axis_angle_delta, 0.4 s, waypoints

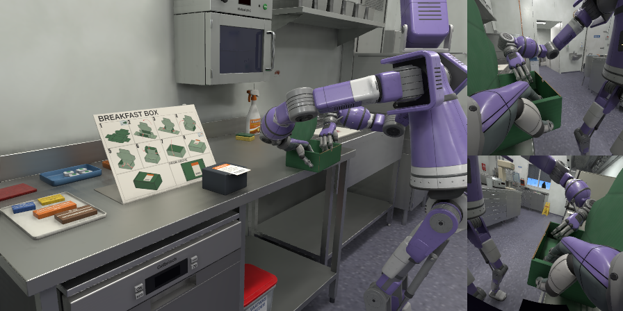R 396 -122 942, -36 8 -93, -2 100 9, 20, tips 19 32 122, 21 66 125, 4 69 125, -13 70 122. L 381 96 932, -56 -17 -81, 0 98 -20, 4, tips 17 -35 124, 22 -55 125, 4 -53 124, -12 -50 122. Base. Camera -329 1393 1344, 64 -73 -26, -75 -66 1

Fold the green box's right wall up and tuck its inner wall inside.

right position: 0.0 0.3 -0.5; rotation: -0.99 -0.10 -0.01 10.2; gripper: 0.6; thumb: 0.2 3.2 -1.5; index: -0.1 -1.8 -0.6; middle: 0.0 -1.0 -0.2; ring: 0.0 -0.5 -0.1
left position: -0.1 0.2 -0.7; rotation: 0.21 0.97 0.09 1.4; gripper: 0.0; thumb: 0.0 -1.7 -0.6; index: -0.1 1.0 -0.4; middle: 0.0 0.2 -0.1; ring: 0.1 0.2 -0.1
base: 0.0 0.0 0.0
